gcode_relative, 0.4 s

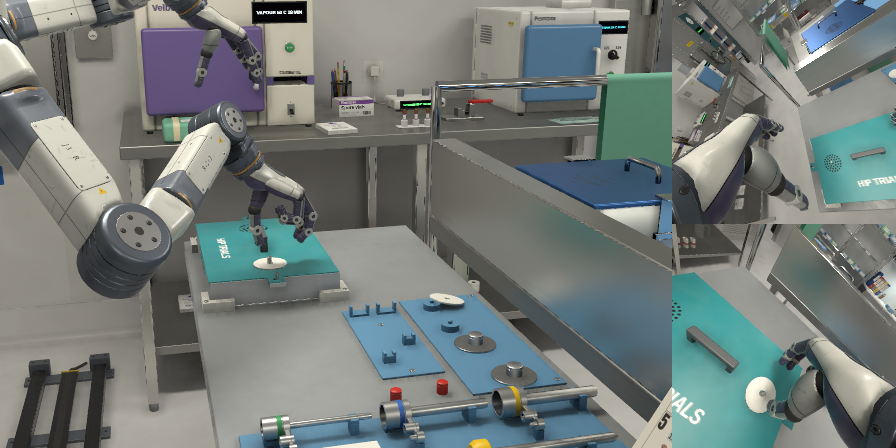R 510 -209 103, 0 2 -100, 99 -12 -1, 56, tips 15 11 124, 24 82 125, 6 82 125, -10 40 66, -22 39 60. L 520 31 343, 0 0 -100, -100 0 0, 96, tips 15 12 123, 21 -106 124, 4 -106 125, -13 -107 122, -28 -104 102. Base. Camera -30 -1433 526, 45 85 -29, 88 -47 -1

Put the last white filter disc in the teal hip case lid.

T1 G91 G1 X65.7 Y-57.8 Z26.1 A-3.0 B3.5 C-12.9 S54.9
